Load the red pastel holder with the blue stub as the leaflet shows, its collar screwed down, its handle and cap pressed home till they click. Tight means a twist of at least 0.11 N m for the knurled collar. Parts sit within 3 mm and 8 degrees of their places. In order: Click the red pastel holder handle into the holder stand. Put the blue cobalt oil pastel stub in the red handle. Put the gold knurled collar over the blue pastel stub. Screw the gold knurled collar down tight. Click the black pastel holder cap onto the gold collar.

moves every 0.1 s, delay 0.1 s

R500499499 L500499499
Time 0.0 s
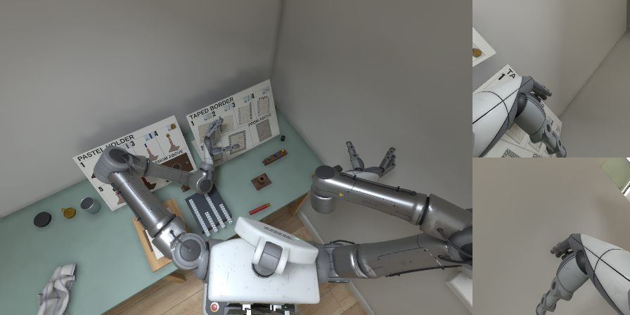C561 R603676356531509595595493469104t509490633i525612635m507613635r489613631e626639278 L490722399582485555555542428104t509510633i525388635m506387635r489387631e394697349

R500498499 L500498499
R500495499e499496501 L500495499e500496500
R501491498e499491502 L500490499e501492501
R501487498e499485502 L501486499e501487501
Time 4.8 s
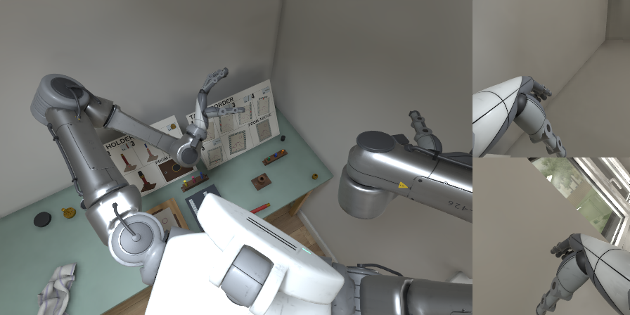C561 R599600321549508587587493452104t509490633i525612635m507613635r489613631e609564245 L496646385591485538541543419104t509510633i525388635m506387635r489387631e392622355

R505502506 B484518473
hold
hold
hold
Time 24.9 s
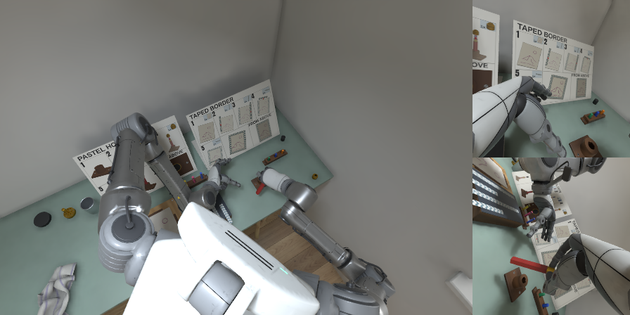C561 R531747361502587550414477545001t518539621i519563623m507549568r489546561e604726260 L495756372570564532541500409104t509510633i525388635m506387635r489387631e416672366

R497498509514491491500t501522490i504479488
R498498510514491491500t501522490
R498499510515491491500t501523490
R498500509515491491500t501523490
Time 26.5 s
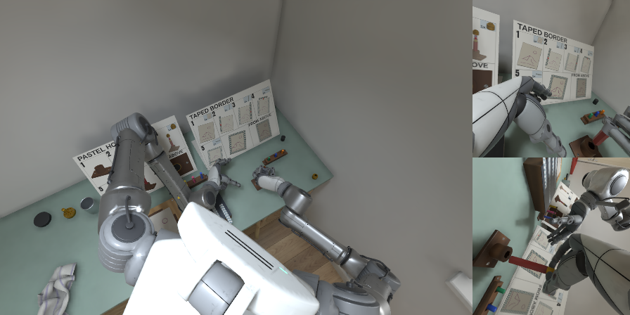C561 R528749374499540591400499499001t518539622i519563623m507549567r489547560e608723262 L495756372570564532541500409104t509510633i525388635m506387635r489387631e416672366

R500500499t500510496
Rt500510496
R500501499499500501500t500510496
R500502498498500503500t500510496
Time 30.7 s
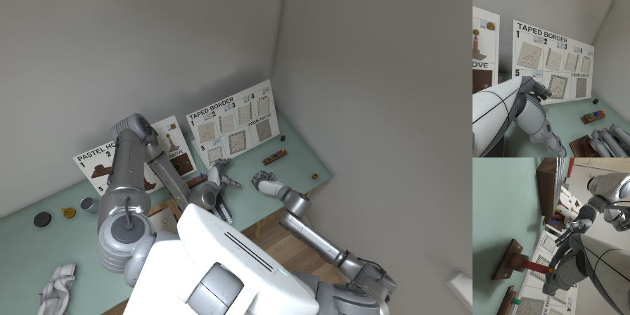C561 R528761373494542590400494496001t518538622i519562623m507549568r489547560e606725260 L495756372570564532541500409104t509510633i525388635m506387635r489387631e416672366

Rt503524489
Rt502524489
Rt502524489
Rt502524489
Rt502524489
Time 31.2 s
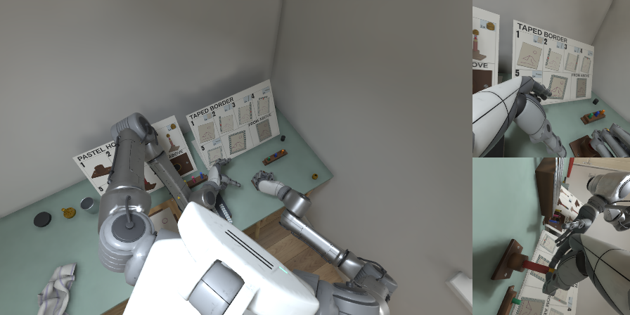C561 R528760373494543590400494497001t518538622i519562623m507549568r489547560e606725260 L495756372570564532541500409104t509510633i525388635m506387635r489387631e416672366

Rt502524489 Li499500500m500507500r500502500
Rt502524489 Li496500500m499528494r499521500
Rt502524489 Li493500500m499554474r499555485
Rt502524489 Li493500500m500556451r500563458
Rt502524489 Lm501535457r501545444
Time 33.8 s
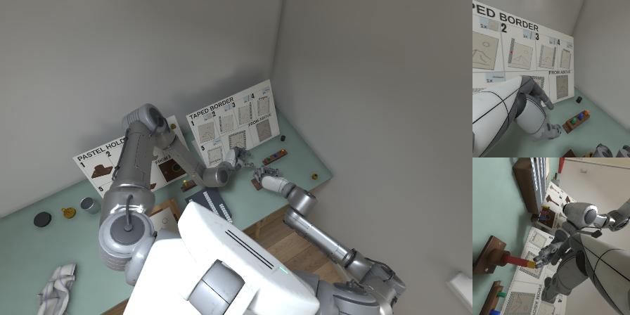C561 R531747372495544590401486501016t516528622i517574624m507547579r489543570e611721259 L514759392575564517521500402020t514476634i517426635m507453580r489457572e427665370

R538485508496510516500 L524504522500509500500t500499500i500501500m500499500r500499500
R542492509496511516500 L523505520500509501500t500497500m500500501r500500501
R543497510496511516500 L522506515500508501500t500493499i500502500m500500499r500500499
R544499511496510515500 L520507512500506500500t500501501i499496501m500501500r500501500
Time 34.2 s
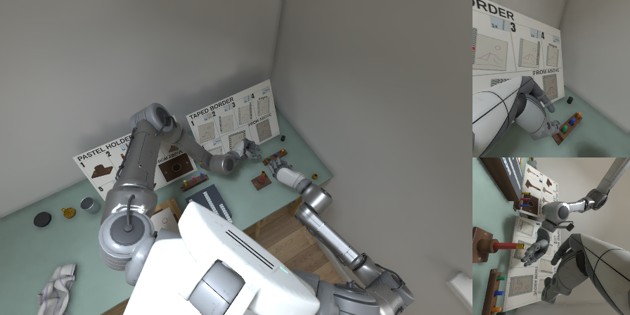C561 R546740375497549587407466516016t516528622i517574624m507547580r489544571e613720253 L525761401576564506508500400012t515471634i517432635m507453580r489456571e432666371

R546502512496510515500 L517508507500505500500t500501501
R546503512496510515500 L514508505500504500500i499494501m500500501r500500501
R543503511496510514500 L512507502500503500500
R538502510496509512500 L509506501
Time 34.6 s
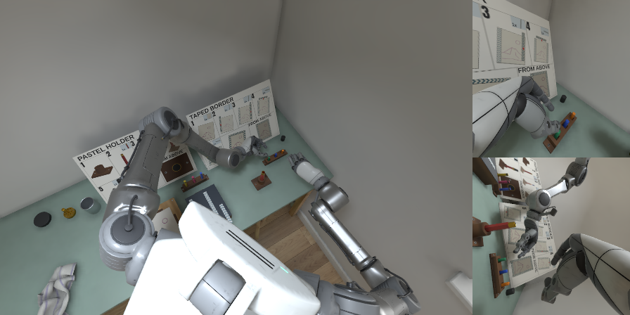C561 R564741380497554584420448530016t516528622i517574624m507547580r489544571e616719250 L532765405577564500500500400013t515470634i516429635m507453580r489457571e438670370

R531501508497507510500 L506504499500501500500
R525500506498506507500 L503503499
R517499504499504505500
R511498502499503503500 L500499499
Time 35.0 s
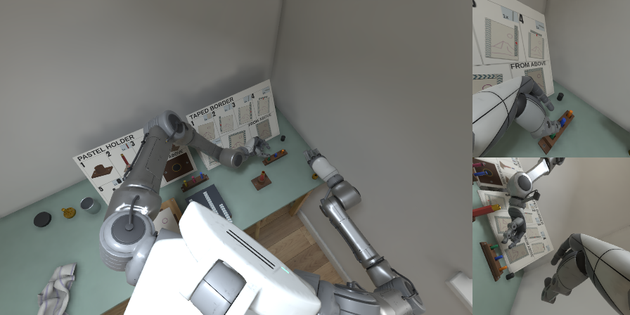C561 R578742384497558582432439541016t516528622i517574624m507547580r489544571e618717250 L536767405576564499498500400013t515471635i516429635m507453580r489456571e440673369

hold
hold
hold
R499499500
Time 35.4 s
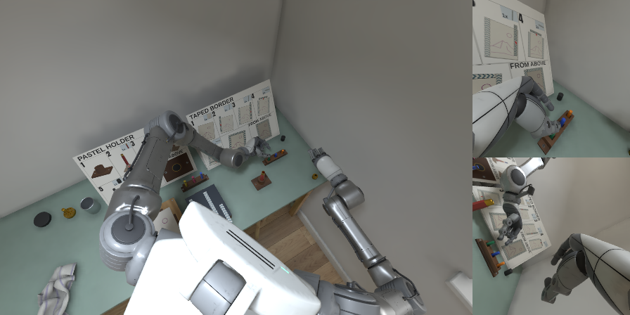C561 R582742385497559581435437543016t516528622i517574624m507547580r489544571e618717250 L536767405576564499498500400013t515471635i516429635m507453580r489456571e440673369

hold
L500500499
L503503499
L508506499
L513511499
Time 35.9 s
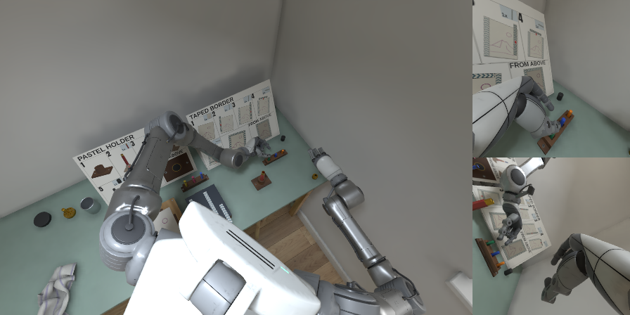C561 R582742385497559581435437543016t516528622i517574624m507547580r489544571e618717250 L536768405576564499498500400013t515470635i516429635m507453580r489456571e441674369

L515513500
L514512499
L511508499
L507506498
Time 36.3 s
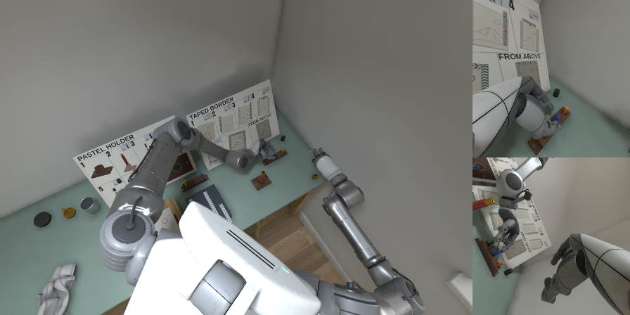C561 R582742385497559581435437543016t516528622i517574624m507547580r489544571e618717250 L542773405577564498498500400013t515470635i516429635m507453580r489456571e447679366

L505504499
L503502499
hold
hold
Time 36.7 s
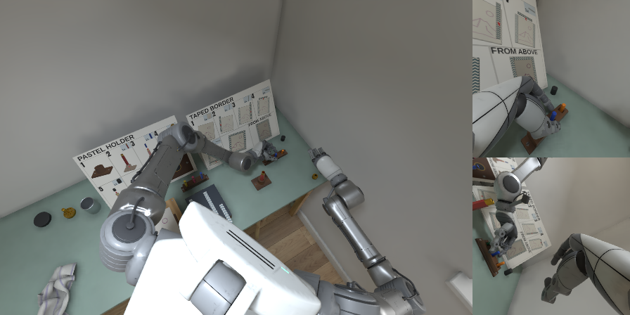C561 R582742385497559581435437543016t516528622i517574624m507547580r489544571e618717250 L545775405577564499498500400013t515470635i516429635m507453580r489456571e449682365

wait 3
L498499500
hold
hold
L499498499t500498500
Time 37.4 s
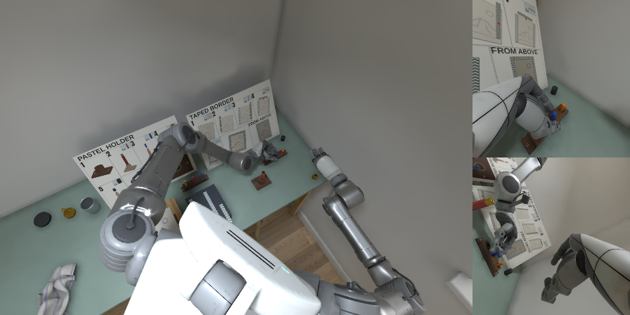C561 R582742385497559581435437543016t516528622i517574624m507547580r489544571e618717250 L545776405576564499498500400013t515470635i516429635m507453580r489456571e449682365

Lt501495500i500503500
Lt501494500i500504500
Lt501494500i500504500
Lt501495500i500505500
Lt501495500i501505500
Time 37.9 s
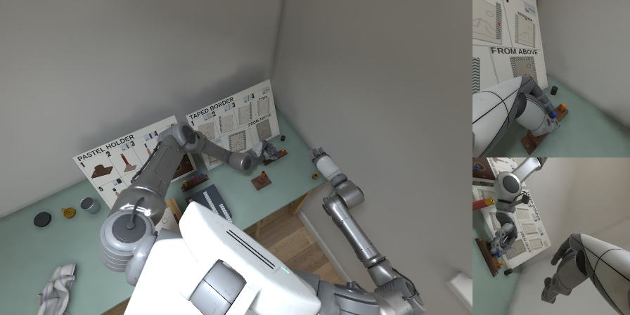C561 R582742385497559581435437543016t516528622i517574624m507547580r489544571e618717250 L545775405576564499498500400006t516465635i517432635m507453580r489456571e449682365

Lt501495500i501505500
Lt501495500i501505500
Lt500499499i500501499
Lt501493497i501507497m500500499r500500499
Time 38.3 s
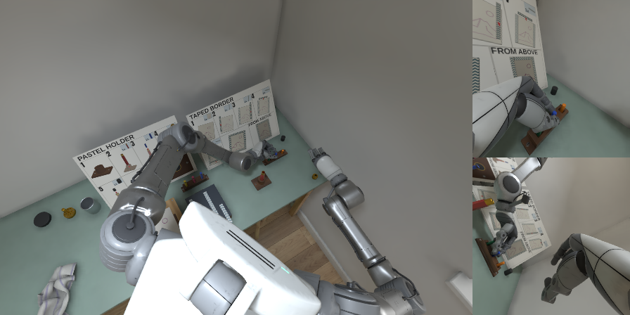C561 R582742385497559581435437543016t516528622i517574624m507547580r489544571e618717250 L545775405576564499498500400000t517460635i517436636m507453580r489456571e449682365

Lt501487495i502512495m500500496r500500497
Lt501484494i502515495
Lt501485495r500500497
L499498499t501490497i501509497m500500497r500500497
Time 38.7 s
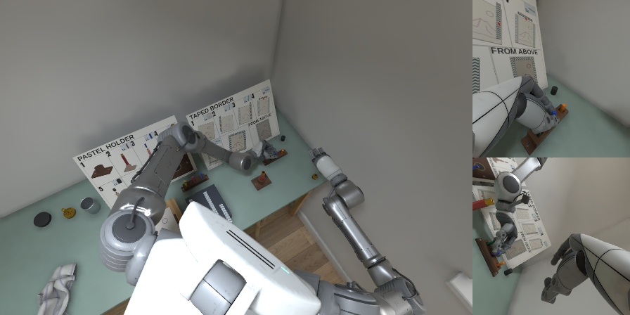C561 R582742385497559581435437543016t516528622i517574624m507547580r489544571e618717250 L545775405576564499498500400000t517459634i518438635m507453578r489456570e449682365

L499494499t500494498i501505498m500500497r500500497
L499489499t500494498m500500497r500500497
L499484499t500494498m500500497r500499497
L499480498500499500500t500494498m500500497r500499497
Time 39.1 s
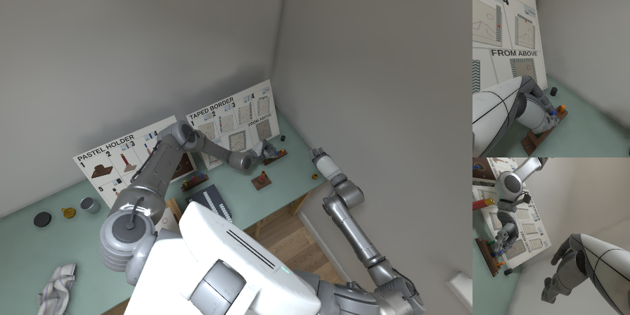C561 R582742385497559581435437543016t516528622i517574624m507547580r489544571e618717250 L545774405576564499498500400000t517460634i517438635m507453574r489456566e449680366

L498474497500498500500
L497469494500496500500t500494498m500499498r500499498
L493462488500493499500t501493498i501506498m500499498
L490458479500491499500t500491498i501508498m500499498r500499499
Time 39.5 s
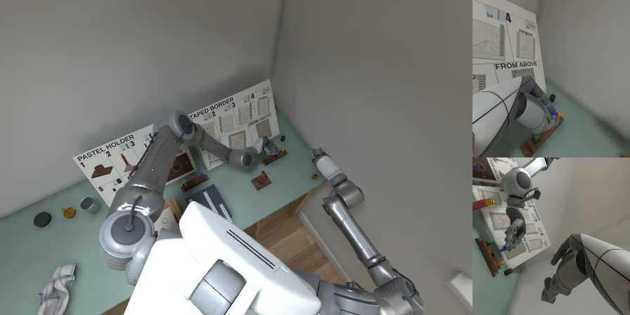C561 R582742385497558581435437543016t516528622i517574624m507547580r489544571e618717250 L544764404576565501502500400000t517460634i517438635m507452571r489455562e448671369

L484459469500488500500t500490497i501510497r500499499
L480464461500485500500t501488496i502511496m500500499
L477473455500483500500t501487495i502513495m500500499
L476481453500483500500t501485495i502514495
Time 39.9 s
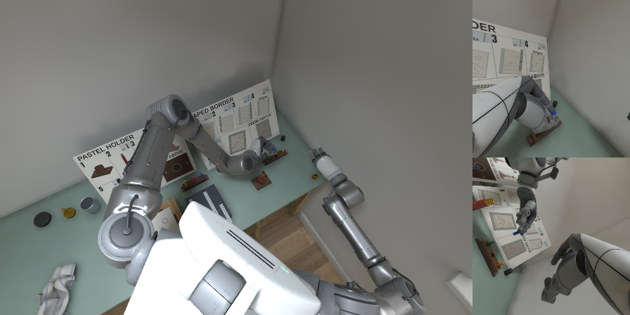C561 R582742385497558581435437543016t516528622i517574624m507547580r489544571e618717250 L539748394575564514518500402000t517459634i517438635m507451569r489454561e446656373

L477490456500483500500t501486495i502514495r500500499
L480498461500484500500t501486495
L485505469500487500500t501486495
L490510478500489500500t501486495
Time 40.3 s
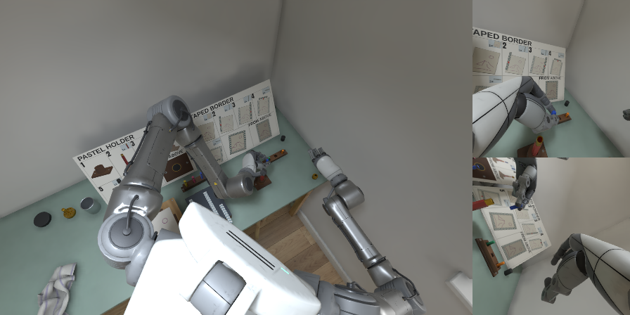C561 R582742385497558581435437543016t516528622i517574624m507547580r489544571e618717250 L529742377570565531541500409000t517459634i517438635m507451568r489454560e447660372

L495512487501493499500t501486495
L498511494501496499500t501486495
L499506498t500491497i501509497m500500499
Lt500495498i501505498
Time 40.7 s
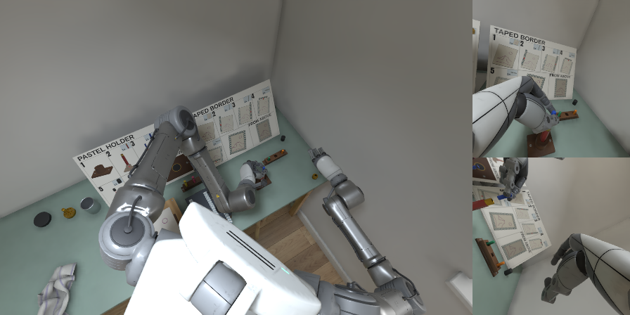C561 R582742385497559581435437543016t516528622i517574624m507547580r489544571e618717250 L527747371566564538550500413000t517459634i517438635m507451568r489454560e450668370

Lt500495498m500500501r500500501
Lt500494498
Lt500494499
L499501500t500494499r500500501
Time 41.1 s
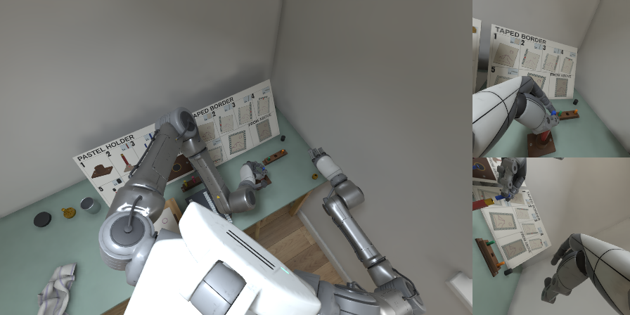C561 R582742385497559581435437543016t516528622i517574624m507547580r489544571e618717250 L527747371566564539551500414000t517460634i517438635m507451568r489454560e450669370

L499503501499500500500t500494499
L500504501t500494498
L500503501499500499500t500494498
L499502500t500494498
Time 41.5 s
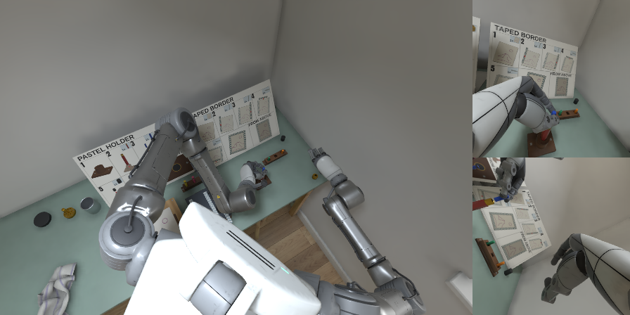C561 R582742385497559581435437543016t516528622i517574624m507547580r489544571e618717250 L527749372566565538551499414000t517460634i517437635m507451569r489454562e450669369

Lt500494498
Lt500494498
Lt500494498
Lt500494498
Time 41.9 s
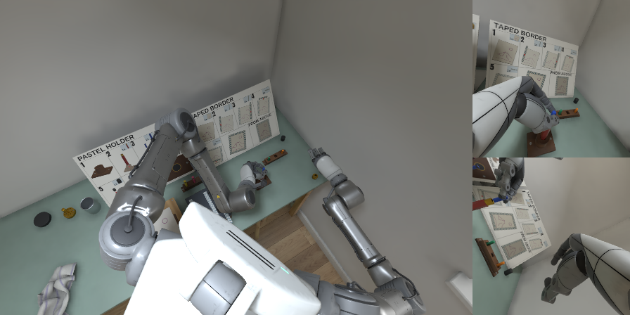C561 R582742385497559581435437543016t516528622i517574624m507547580r489544571e618717250 L527749372567564538550498414000t517459634i517437635m507451569r489454562e450669369

L499500500t500494498
L499502499t500494498
L499503499t500494498
L499502499t500494498
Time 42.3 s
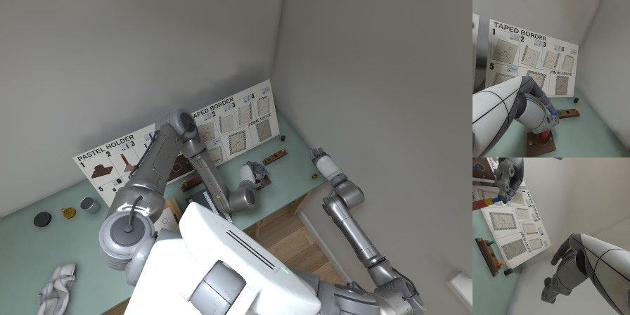C561 R582742385497559581435437543016t516528622i517574624m507547580r489544571e618717250 L527750372567564538550498414000t517459634i517437635m507451569r489454562e450670369

Lt500494498
L499500499t500494498
Lt500494498
Lt500494498
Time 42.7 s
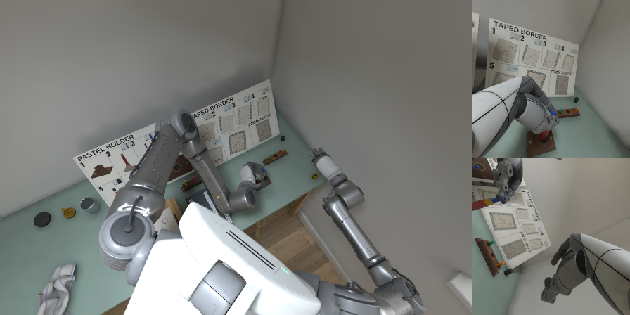C561 R582742385497559581435437543016t516528622i517574624m507547580r489544571e618717250 L527751372567564538550498414000t517459634i517437635m507451569r489454562e450670369

L499500500t500494499
L499502500t500494499
L499505499t500494498
L498507499t500494498
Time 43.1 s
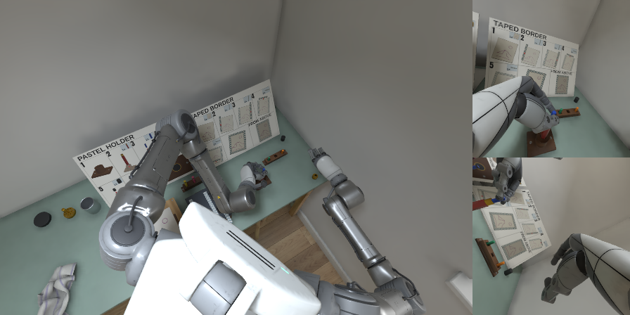C561 R582742385497559581435437543016t516528622i517574624m507547580r489544571e618717250 L527751372567564538550498414000t517459634i517437635m507451569r489454562e450671369

L498507499t500494498
Lt500494498
Lt500494498
Lt500494498
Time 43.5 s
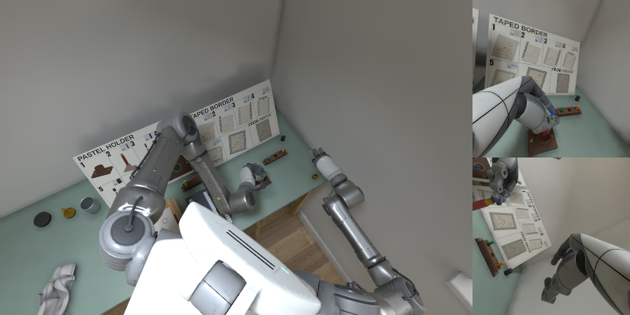C561 R582742385497559581435437543016t516528622i517574624m507547580r489544571e618717250 L527754372567564538551498414000t517459634i517437635m507451569r489454562e451672368

Lt500494498
Lt500494498
Rt499497503i500505505m500500505 Lt500494498
Rt497487510i501517511m499502522 Lt500494498
Rt495473512i505529512m498524545 Lt500494498
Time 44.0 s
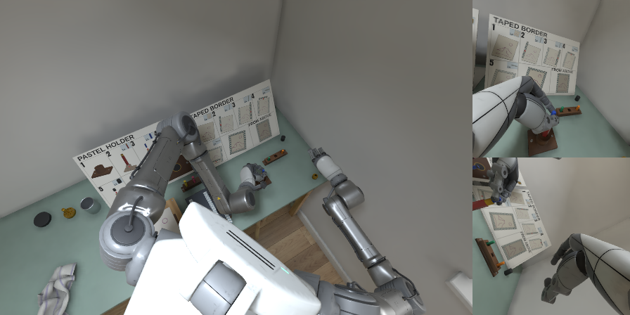C561 R582742385497559581435437543019t515526624i517577627m507547583r489544571e618717250 L527754372567564538550498414000t517459634i517437635m507451569r489454562e451672368

Rt494469507i505528506m499558548 Lt500494499
Rt496475501i506520500m501561532 Lt500494499
Ri505510498m502538511 Lt500494498
Rt499494499m501517500 Lt500494498
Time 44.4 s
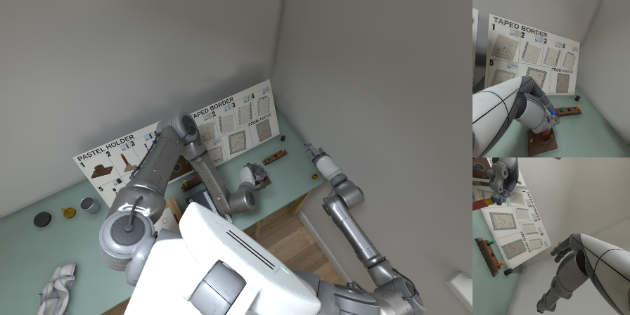C561 R582742385497559581435437543097t509493634i523610635m506603636r489544571e618717250 L527754372567564538550498414000t517459634i517437635m507451569r489454562e451672368

Lt500494498
Lt500494498
Rt500502501i500495501m500498500 Lt500495499i501505499
R499501498499501501500t501506501i500492501m500493500 Lt500498500i500502500
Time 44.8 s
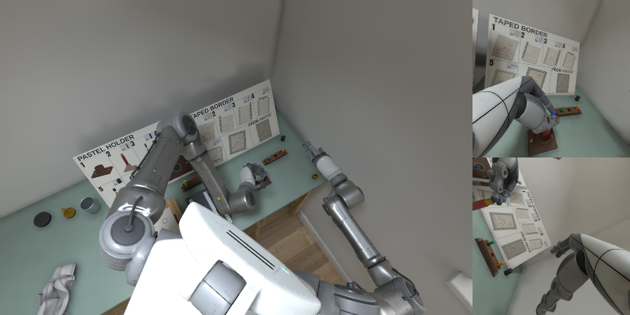C561 R582742385497559581435437543104t509490633i526612635m506612635r489544571e618717250 L527754372567564538550498414000t517459634i517437635m507451569r489454562e451672368

R500503498497502501500t501509501i500489501m500490501 Lt500501500i500499500
R502506497494502501500t502510500i500489500m500489500
R504507497492503501500t501507500i500489500m500489500 Lt500501499i500499499
R505508497490505502500i500489500m500489500 Lt500501500i500499500
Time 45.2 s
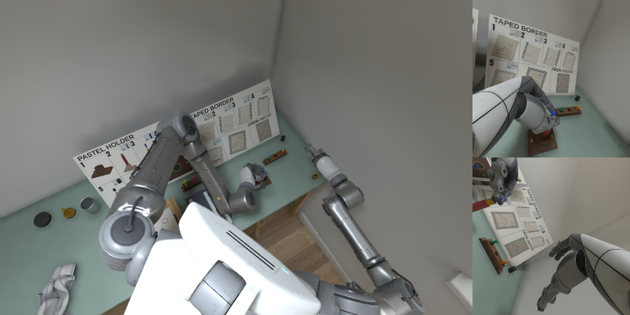C561 R583744384498563577437439548083t510501636i526599636m506600635r489544571e617717249 L527754372567564538550498414001t517461634i517436635m507451569r489454562e451672368

R505509497487507503500t500502499i500489500m500489500e491508501 Lt499503500i499497500
R505510496485507503500t501506500i500489500m500489500e491507503 L497496498t498508500i499493500m500500502r500501503
R505511496484507503500t501509500i500489500m500489500e493505506 L493492496t499508500i499493500r500501505
R505510497484508503500t502510500i500495500m500495500e496503509 L490488494t499506500m500503505r500502507
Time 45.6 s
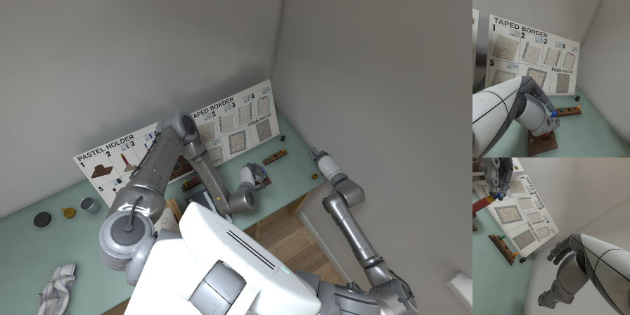C561 R585749383502577564444447564064t511505634i526585636m506586635r489544571e615719249 L526753371567564538550498414008t516466634i517431635m507451570r489454563e450672368

R506510497483508503500t502510500i500495500m500495500e497502512 L487485492i500499501m500501504
R506509497483508503500t502510500m500496500e498500514 L482484488501501500500m500503506r500501504
R505509498483508503500t501506500i500499500m500499500 L478487483501502500500t500501500r500501503
R505510498483508503500t500508499i499495499m500494499r500500499 L475498475501503500500m500501504
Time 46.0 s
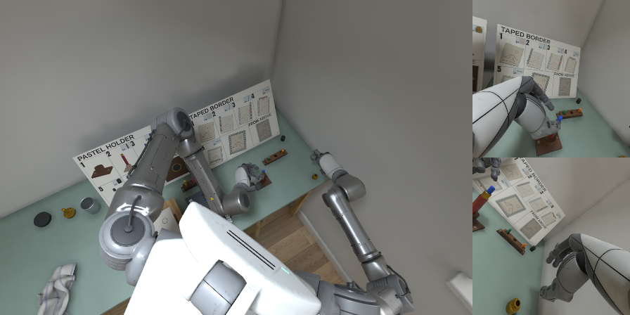C561 R588755381504590544455462581046t513517634i526579636m506580635r489544571e614720253 L521747367567564537550499413012t515470634i517428636m507454576r489456570e447669370

R505511498484508503500t500501500i500499500m500499500r500500501 L475510468500505500500
R505512498484508503500t500503500i500501500 L477517467500505500500
R505511499484507503500t500506500i500499500m500499500r500500501 L480518470501504500500m499499501
R504512499485506503500t500502500i500501500m500501500 L484516475501503500500
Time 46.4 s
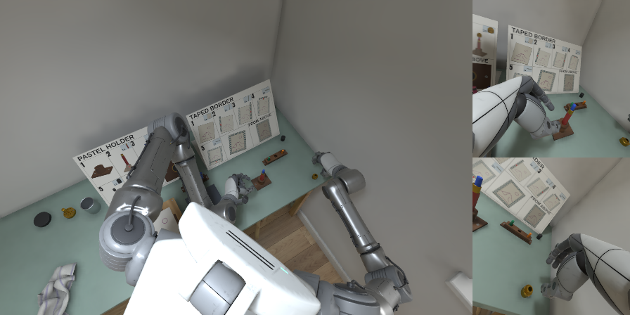C561 R591760380503598522466481592041t514521634i526578635m506578635r489544572e613719259 L511751355569564534544500410012t515470634i517429636m507455578r489457571e443674369

R503511499487506502500 L487513480500502500500m500499501
R501511499489505502500 L490508486m500499501
R500509500491504502500 L493505490500501500500m500499501
R500508500495502501500 L496501495
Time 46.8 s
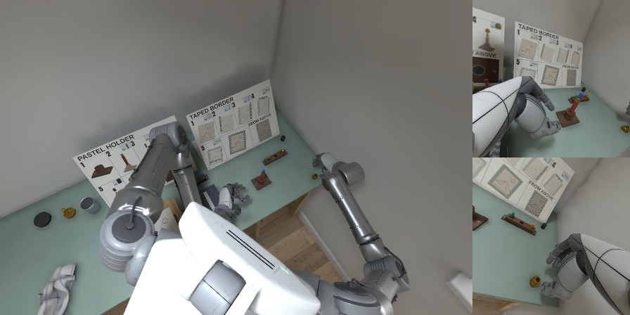C561 R592766379500600504474497596039t514523634i525578635m506578635r489544572e613717266 L507756348569564532542500409013t515470634i517429636m507454579r489457571e442681366

R500506500498501500500
R500504499499501500500
hold
hold
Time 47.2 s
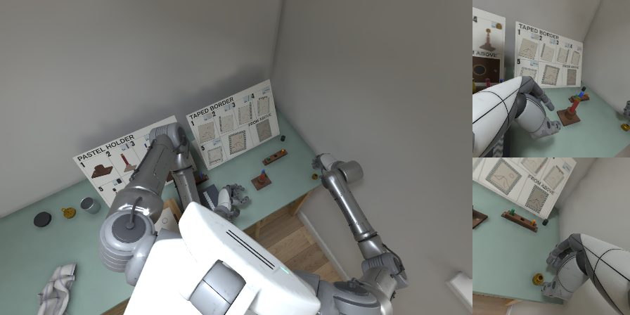C561 R592768379500600500475500597039t514523634i526578635m506578635r489544572e612717268 L506756347570564532541500409013t515470634i517429636m507453580r489457571e442682366

hold
hold
L499500499
R498499500
L500500499
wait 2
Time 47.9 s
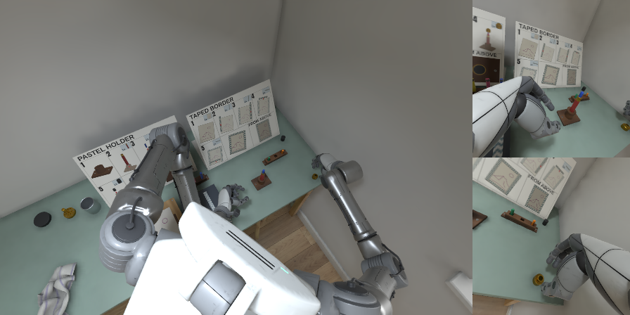C561 R592768379500600500476500597039t514523634i526578635m506578635r489544572e612718268 L506756347570564532541500409013t515470634i517429636m507453580r489457571e442682366

hold
R499503499
R499509499
R499517499
R499521500
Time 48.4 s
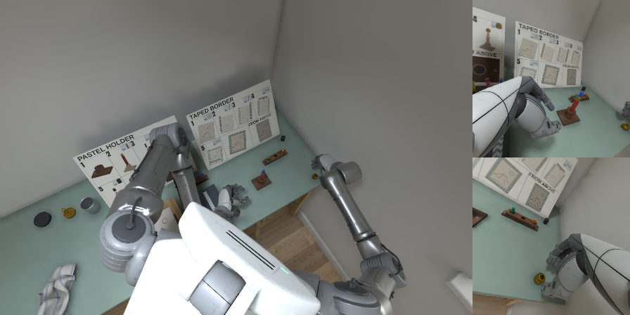C561 R592770379500600500476500597039t514523634i525578635m506578635r489544572e612718268 L506756347570564532541500409013t515470634i517429636m507453580r489457571e442682366

R499519499
R500514499
R499511499
R499508499
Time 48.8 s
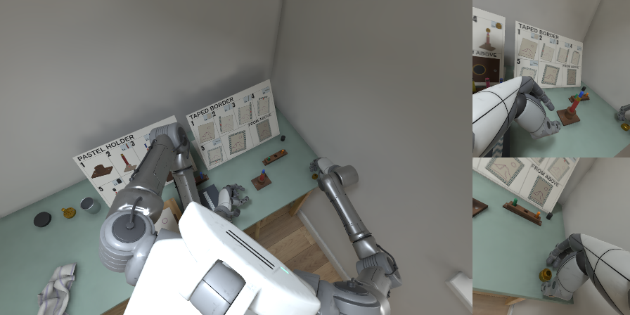C561 R592779379500600500476500597039t514523634i525578635m506579635r489544572e609720268 L506756347570564532541500409013t515470634i517429636m507453580r489457571e442682366

R499504499
hold
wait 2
Rt500503500i500497500m500497500
Rt501505500i500495500m500495500
